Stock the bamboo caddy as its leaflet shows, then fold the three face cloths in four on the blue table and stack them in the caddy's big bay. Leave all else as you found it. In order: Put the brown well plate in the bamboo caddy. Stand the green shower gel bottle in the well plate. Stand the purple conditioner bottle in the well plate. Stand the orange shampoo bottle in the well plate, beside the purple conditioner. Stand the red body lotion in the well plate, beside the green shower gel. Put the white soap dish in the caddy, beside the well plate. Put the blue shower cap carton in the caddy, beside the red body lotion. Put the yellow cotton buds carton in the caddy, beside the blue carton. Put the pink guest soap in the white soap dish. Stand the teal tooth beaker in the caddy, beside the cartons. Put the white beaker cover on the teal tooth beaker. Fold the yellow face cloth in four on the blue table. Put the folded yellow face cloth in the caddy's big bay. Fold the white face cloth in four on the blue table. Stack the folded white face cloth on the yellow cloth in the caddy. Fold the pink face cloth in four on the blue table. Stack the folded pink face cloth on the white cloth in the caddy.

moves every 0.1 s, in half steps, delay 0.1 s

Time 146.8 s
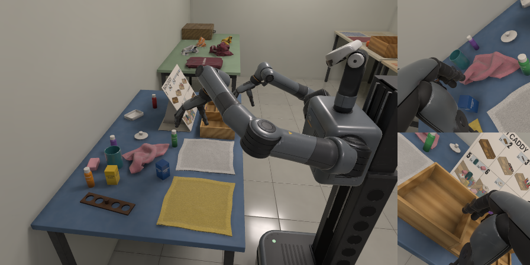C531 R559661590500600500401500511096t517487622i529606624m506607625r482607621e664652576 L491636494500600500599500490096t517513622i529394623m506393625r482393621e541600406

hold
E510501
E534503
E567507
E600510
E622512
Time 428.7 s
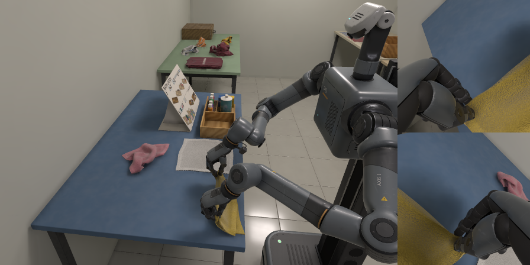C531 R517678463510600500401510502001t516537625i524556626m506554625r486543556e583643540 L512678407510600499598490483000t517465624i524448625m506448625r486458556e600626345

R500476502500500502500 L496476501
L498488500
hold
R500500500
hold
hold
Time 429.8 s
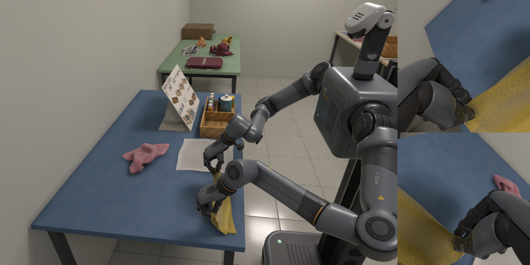C531 R513677464510599500401510503001t516537625i524556626m506554625r486543556e581642539 L507676408509600499598491483000t517465624i524448625m506448625r486458556e597627346

R475520506 L473520506
R475524506500498498500 L473524506498500498500
R475528506 L475528506
R477528506500500498500 L477528506500500498500
R481528505 L481528505
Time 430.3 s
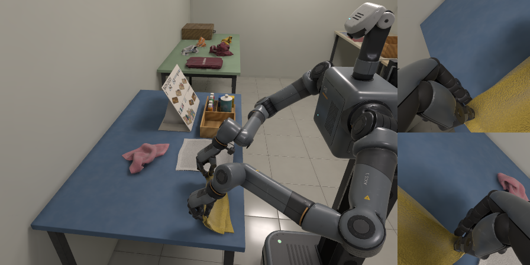C531 R506683465512599500401512502001t516537625i524556626m506554625r486543556e580641537 L500683410512599498598488483000t517465624i524448625m506448625r486458556e591631351

R484528503 L484526503
R488526502 L488526502
R492522501 L490520502
R494520501 L494518501
R496518501 L496516499
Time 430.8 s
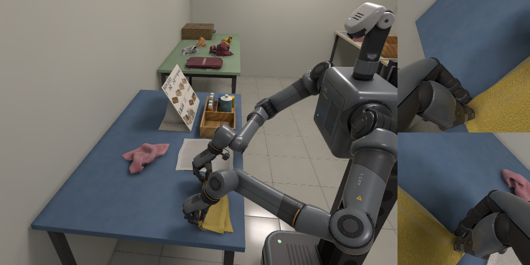C531 R503690466512599500401512502001t516537625i524556626m506554625r486543556e580642535 L497690410512599498598488483000t517465624i524448625m506448625r486458556e589634354

R498512500 L498512500
R500506500 L498506500
hold
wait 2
R498500500t504528488i499486494m500488493r500500501 Lt503474489i499514494m500511493r500500501
Rt502512494i500497497m500499496r500499504 L498500500t501488495i500501498m500500497r500501504
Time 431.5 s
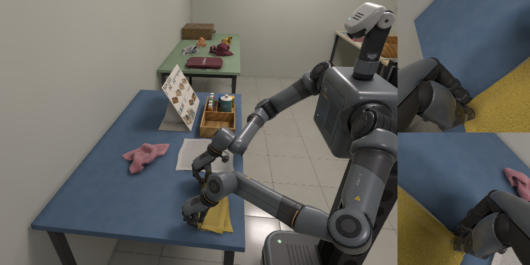C531 R503691466512599500401512502001t516537625i524556626m506554625r486543556e580643535 L496691410512599498598488483000t517465624i524448625m506448625r486458556e589635355

R496500501t501493499i501511500m500511499r500497507 Lt500505499i501489500m500487500r500500507
R496500501500500502500t500486499i501513499m500514499r500499506e494494503 L498500500500500502500t499512500i501485500m500483500r500502508
Rt500485500i501513499m500514500r500500506 L496498501t499514500i501485499m500484500r500502506e497494496
R498498500t500490500i501507499m500507500r500500504 Lt499510500m500492500
Rt500497500i500502500m500502501 L498498500t500503500i500497499m500498500
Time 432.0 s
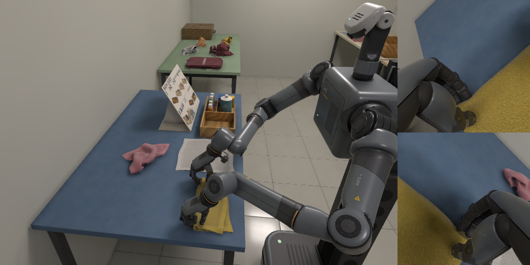C531 R502692466511599500401511502025t517527623i525568625m506568624r487541564e579642535 L496691410511599498598489483025t517474623i525433625m506432624r487460565e589634355

R498498500 L498502500m500501500
R498500500500500502500t500501500 L498500500500500502500
R496500501i500499500 L498500500t500499500
hold
R500498500
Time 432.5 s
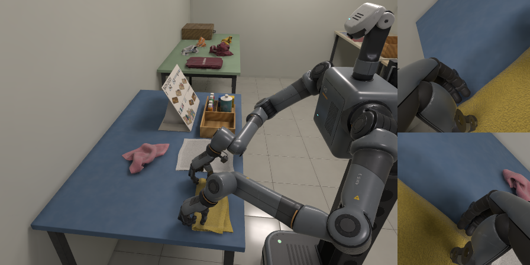C531 R501691466511599500401511502030t517524623i526570624m506570625r487540566e579642535 L495691410510600499598490483030t517477623i526430624m506430624r487460566e588634355

hold
hold
R500490500 L500488500
R500480500 L502476500
R500472502 L504466499500500502500
R500468502 L510466498501500504500
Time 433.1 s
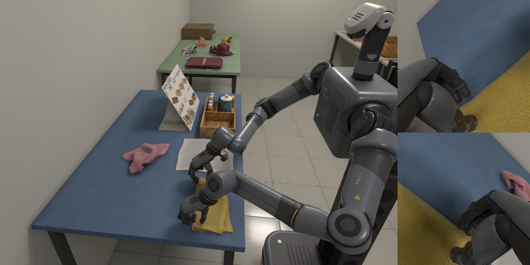C531 R501689466511599500401511502029t517524623i526570624m506570625r487540566e579641535 L495689410510599499598490483030t517476623i526430624m506430624r487460566e588633354

R502464500500492502500 L524470496501500506500
R506466501499486504500 L537478492502500510500
R511468504499480506500 L547484488502500514500
R515470508499476506500 L553492489502498514500
R520472509499476506500 L551500492502496512500
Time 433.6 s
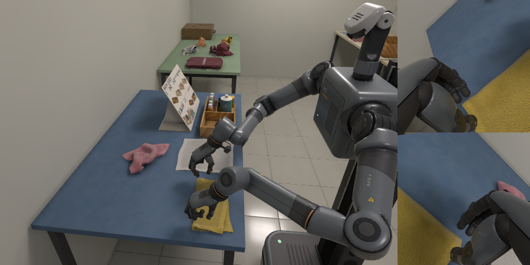C531 R502680466508600500401508493029t517524623i526570624m506570625r487540566e579639539 L502682409502600500598498483030t517476623i526430624m506430624r487460566e597630348

R522478509499478506500 L543506493502494510500
R522484509499480506500 L538512494502494510500
R522486509499482504500 L532514495501494508500
R520490509499486504500e511492529 L528514496501494506500
R515492508499490504500 L522512497501496506500
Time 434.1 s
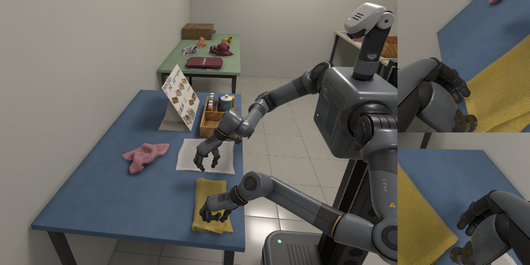C531 R507675469502600500404502473029t517524623i526570624m506570625r487540566e583638548 L513683407492600502599508488030t517476623i526430624m506430624r487460566e610631344

R509496505500494502500 L512508498
hold
hold
hold
hold
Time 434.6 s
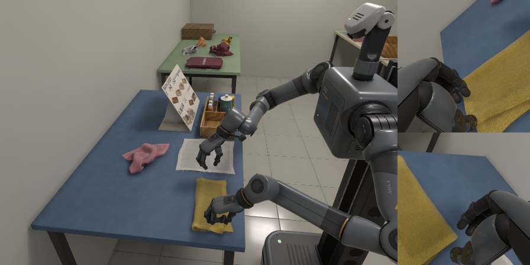C531 R509674470500600500405500468029t517524623i526570624m506570625r487540566e584637552 L516685406489599502599511489030t517476623i526430624m506430624r487460566e614633344

L501508504
L501516506
L499520504
L498520502
L500518502
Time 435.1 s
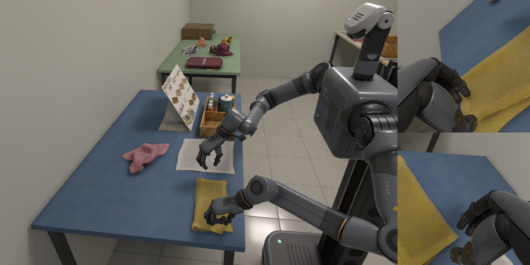C531 R509674470500600500405500468029t517524623i526570624m506570625r487540566e584637552 L516688407489599502599511489030t517476623i526430624m506430624r487460566e614634345

L502514500e498502502
L502512498e498500500
L500510500e498502502
Li500499500
Lt501496500i500501500m500502500r500499499
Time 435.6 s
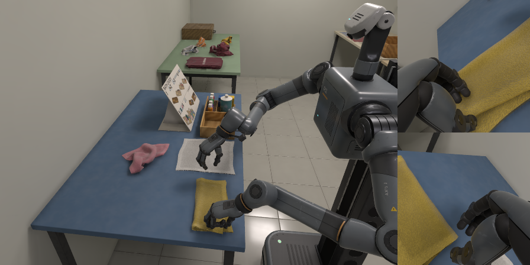C531 R509674470500600500405500468029t517524623i526570624m506570625r487540566e584637551 L516692407489599502599511489030t517476623i526430624m506430624r487460566e614636346

Lt501492499i500503500m500504499r500500497
hold
Li500503500r500500497
Lm500502500r500500497
Lt500498500i500502500m500502500r500500497
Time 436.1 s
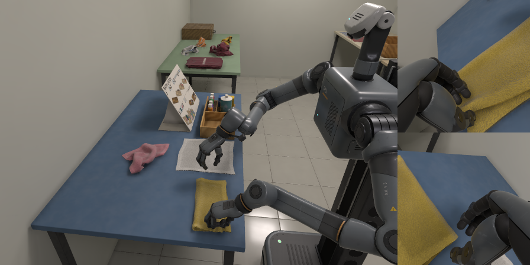C531 R509674470500600500405500468029t517524623i526570624m506570625r487540566e584637551 L516692408489599502599511489020t518469622i525433624m506433623r487460563e614636346

L498500500500500498500t501490498i500506499m500506499r500499498
L496500501499500496500t502481494i499511497m500510497r500499498
L494500501t502479492i499512496m500511496r500499498
L494498499t501484494i499509497m500509497r500499498
L494500499i499509498m500507498r500499498
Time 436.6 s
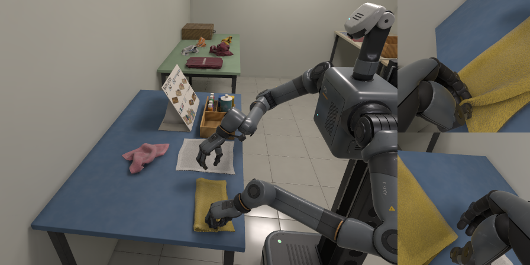C531 R509674470500600500405500468029t517524623i526570624m506570625r487540566e584637551 L515692408491600501599509489000t518458620i525440623m506442622r487459559e613636346

L494500501m500507498r500499498
L494500501t502485493i499511497m500508497
L494500501t502483493i499512496m500509497r500499499
L494500501
L496500501i499512496m500509496
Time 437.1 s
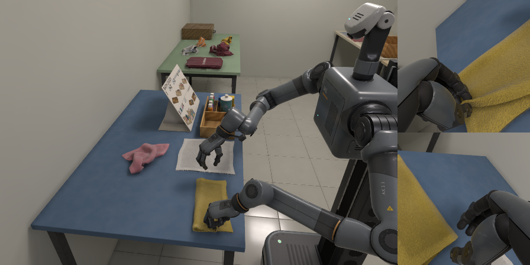C531 R509674470500600500405500468029t517524623i526570624m506570625r487540566e584637551 L514692408491600502599509489000t518458621i525441624m506444622r486457557e612636347

L496500501t502482492i499513496
L498500500m500510496
Lt502481492
Li499513495
Lt502480491m500510495
Lt502479491i499514495
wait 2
L502494500m500511495
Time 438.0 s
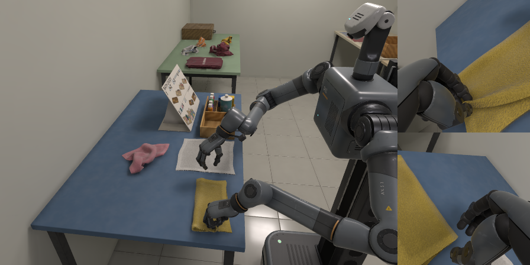C531 R509674470500600500405500468029t517524623i526570624m506570625r487540566e584637551 L513692408491600502599509489000t518458622i525442625m506445623r486457556e611636347

L502488502
L505484503i499515494
L507482503
L511482502t503478490
L512482502
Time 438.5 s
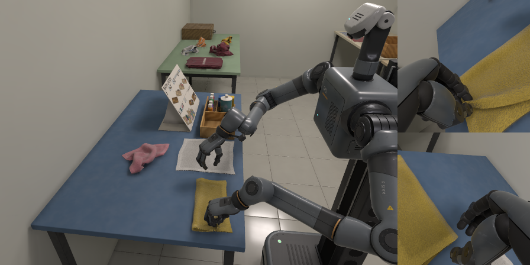C531 R509674470500600500405500468029t517524623i526570624m506570625r487540566e584637551 L514689408491600501599509489000t518458622i524442625m506445624r486457556e611635346

L512486502m500511494
L511490502
hold
L502498500
hold
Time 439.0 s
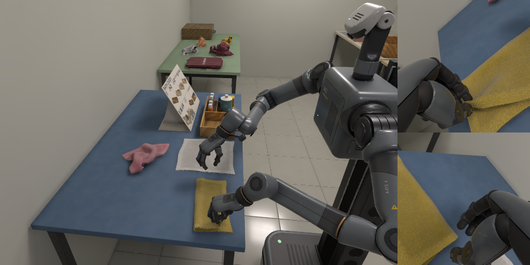C531 R509674470500600500405500468029t517524623i526570624m506570625r487540566e584637551 L517685409491600501599509489000t518458622i525442625m506445624r486457556e613633345

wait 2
L506500501
L512502502
L516504501
L516506501
L514508502500500498500
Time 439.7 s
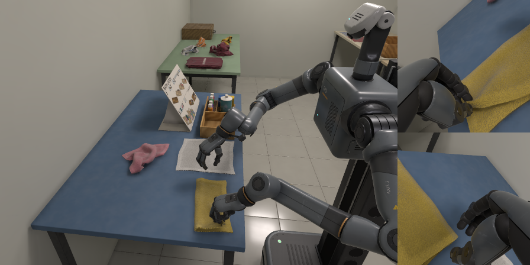C531 R509674470500600500405500468029t517524623i526570624m506570625r487540566e584637551 L519686409491600502599509489000t518458622i525442625m506445624r486457556e615633344

L514512502499500496500
L511514502499500494500
L509514503499500494500
L504512501499500494500
L502510500
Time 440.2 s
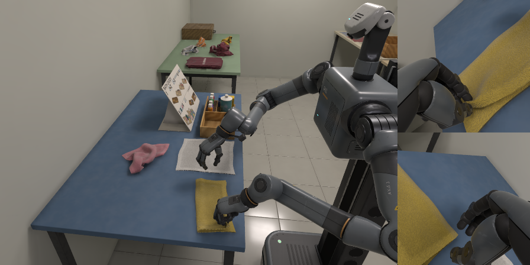C531 R509674470500600500405500468029t517524623i526570624m506570625r487540566e584637551 L522689409494600501599506489000t518458622i525442625m506445624r486457556e616634345

hold
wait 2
L502500500t502481491i499513495m500509495
L502500500500500498500t501496497i500502498m500499498r500502504
L502498500t499515501i501489500m500486501r500502507
L502498502500500498500t499523502i501486500m500484501r500502509
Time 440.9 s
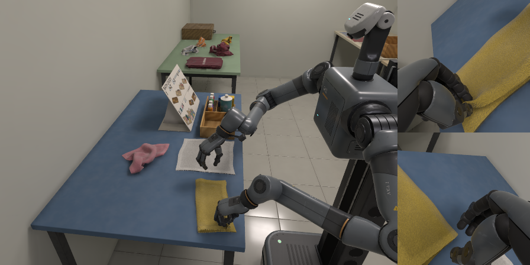C531 R509674470500600500405500468029t517524623i526570624m506570625r487540566e584637551 L523690409496600501599504489000t518458622i525441625m506445623r486458557e615634345

L502498502t499524502i501484500m500482501
L502498500t500513501i501492500m500491500
L502498500500500498500t500504500m500496500
L504498499r500500501
L502498500500500498500
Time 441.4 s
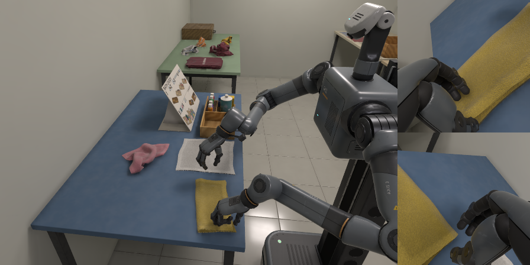C531 R509674470500600500405500468029t517524623i526570624m506570625r487540566e584637551 L524690409498600500599502489040t517482624i526425624m506425624r487460566e615633345

L502500500
L502500500
L502498500500500498500
L502498500
hold
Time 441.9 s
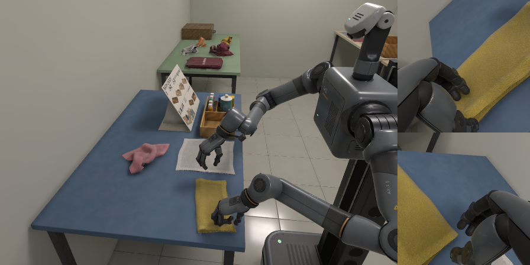C531 R509674470500600500405500468029t517524623i526570624m506570625r487540566e584637551 L524689409500600500599500489040t517482623i526425625m506425624r487460567e615633344

hold
hold
R501498508500496500500 L498480500t500495500i500505500m500505500
R503496516500492500500 L498462500500502500500
R503494522500490500500 L494462503500510500500t500499500i500501500m500501500e486470486
R502492526500490500500 L493474505500518498500t500494499i500502499m500502499r500500499e482466487
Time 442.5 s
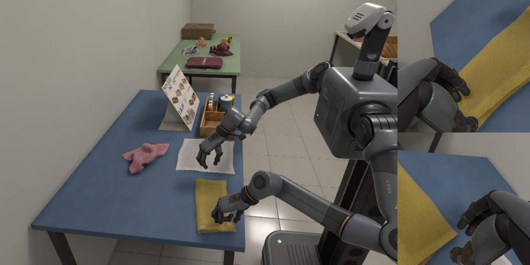C531 R510673471500600500406500465029t517524623i526570624m506570625r487540566e585637553 L524686409500600500599500489033t517478623i526429625m506429624r487460567e614631343

R502492528500488500500 L491482509500526498500t500499500i500501500m500501500r500501500
R503492530500484500500 L490484516498530498500t500496500i500502500m500502500r500500499
R503492534500484500500 L491488522498532498500t501491498i500505499m500505499r500500497
R504490536500484500500 L490488528500534498500t500501500i500500501m500500501r500499500
R504492536500482498500 L491490534500534498500i500499501m500499501r500500501
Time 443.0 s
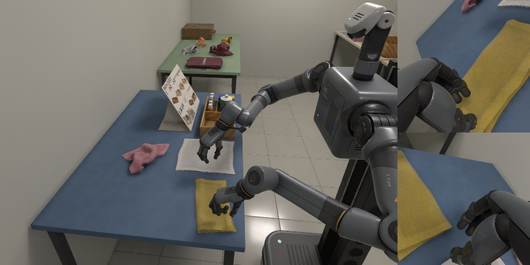C531 R510671479500600500411500454029t517524623i526570624m506570625r487540566e588633561 L522680412501600499594499466025t517473623i526431624m506431624r487460565e608623341

R503492534500480498500 L490490538498532498500
R503492534500480500500 L490494540497532496500
R503494534500482500500 L491494544499532496500
R503494534500482500500 L489494546500532498500
R505494534500482500500 L490494548500534498500
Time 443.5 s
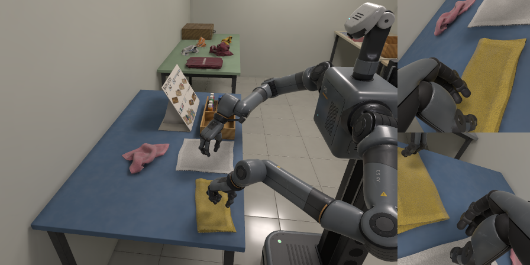C531 R511669488500600500421500439029t517524623i526570624m506570625r487540566e592628569 L519678423503600496579495438029t517476623i526431625m506430625r487460566e598622343

R505494532500482500500 L492496550498534498500
R505496532500480498500 L492496552498532498500
R507496531500480498500 L490496550500532498500
R507494529500482500500 L490498550500532498500
R507496529500482500500 L492500550498532498500
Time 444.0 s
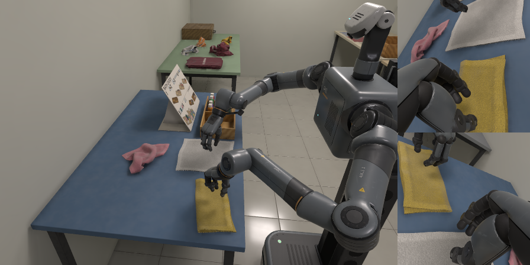C531 R513668497500600500433500426029t517524623i526570624m506570625r487540566e596622574 L516677436503600494556493417029t517476623i526431625m506430625r487460566e585624351

R506498527500482498500 L494500550496532499500
R506496527500482500500 L494504552496532499500
R506496523500484500500 L492512554494532499500
R507498521500486500500e506484509 L493516556494530499500
R507498517500488500500 L495516556496530499500
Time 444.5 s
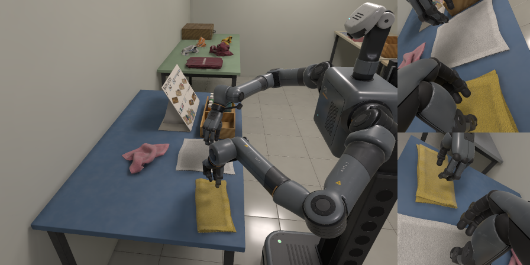C531 R515667505500600500446500416029t517524623i526570624m506570625r487540566e599618578 L514679450503599489528488405029t517476623i526431625m506430625r487460566e573626362

R505498515500490500500 L496516551496526499500
R504500512500490498500 L497516545496522501500
R504500512500492498500 L498512537496518501500
R503500508500494500500 L498510527498514500500
R503500504500496500500 L498504514498508500500
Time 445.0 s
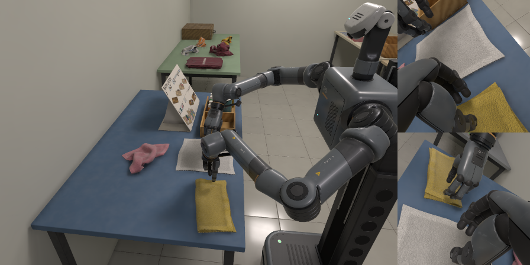C531 R516666509500600500454500411029t517524623i526570624m506570625r487540566e599616579 L513683463500599484505484401029t517476623i526431625m506430625r487460566e564628375

L501502504
R500498500
hold
L500500500
L500506500
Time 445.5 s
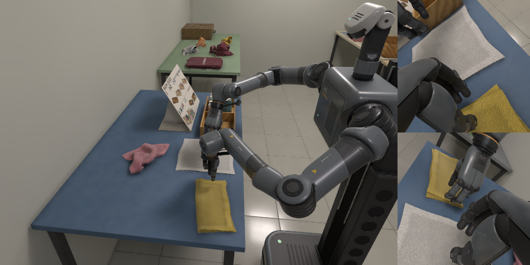C531 R516666509500600500456500410029t517524623i526570624m506570625r487540566e600616579 L513684465500598483501483402029t517476623i526431625m506430625r487460566e563628378

L500514502
L500520502
L500522502
L500520500
L500518500
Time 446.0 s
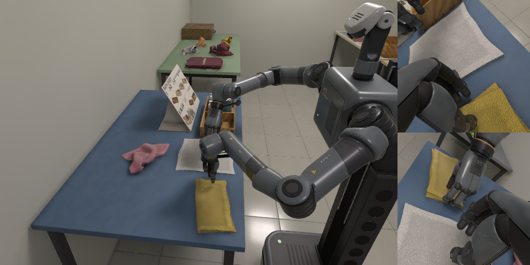C531 R516666509500600500456500410029t517524623i526570624m506570625r487540566e600616579 L513688465500598483501483402029t517476623i526431625m506430625r487460566e563630379

L500516500
L500514500
L500510500
L500508500
hold
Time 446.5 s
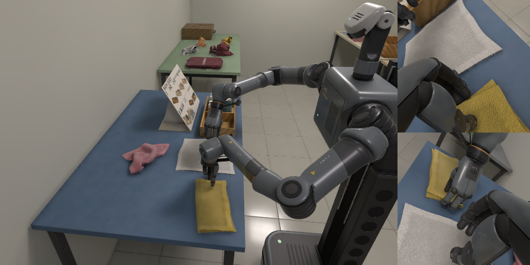C531 R516666509500600500456500410029t517524623i526570624m506570625r487540566e600616579 L513692465500598483501483402029t517476623i526431625m506430625r487460566e564631379

hold
L501502496t500498501i500504500m500503500
L501502494t500496501i499506500m500506500
L499502494t500495500
L499502494t500494500i499506500m500506500
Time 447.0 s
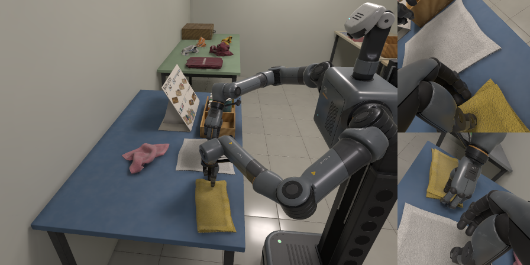C531 R516666509500600500456500410029t517524623i526570624m506570625r487540566e600616579 L513693464500599483501483401023t517474624i525435625m506434625r487460566e564631379

L501500494t500494500i499506500m500506500
L501500494t500494500i499506500m500506500
L499500494t500494499i499507499m500506499
L499502494t500493499i499508499m500506499
L501502494t500493499i499508499m500506499
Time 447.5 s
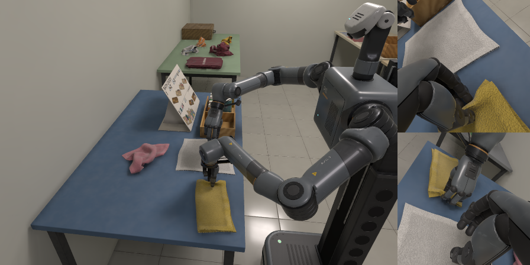C531 R516666509500600500456500410029t517524623i526570624m506570625r487540566e600616579 L513692463500598483501483402008t516467624i524443625m506443625r487460566e564631378

L501502494t500499500i499508499m500506500
Li500505499m500506500
Li500503499m500507499
Lt502491498i499506498m500504498
Lt503480494i499511496m500508495r500500498
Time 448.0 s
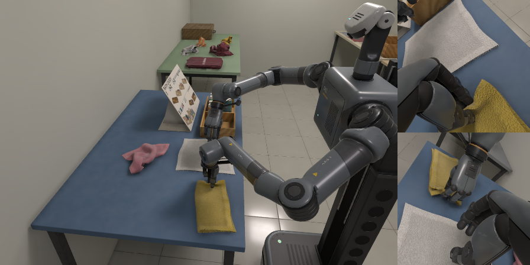C531 R516666509500600500456500410029t517524623i526570624m506570625r487540566e600616579 L513692462500599483501483402007t516470625i524446626m506447626r487460566e565631377

Lt504471489i499516494m500512492r500500497
Lt505469487i499518492m500514491
Lt505470488i499518493m500514492r500500497
Lr500500497
hold
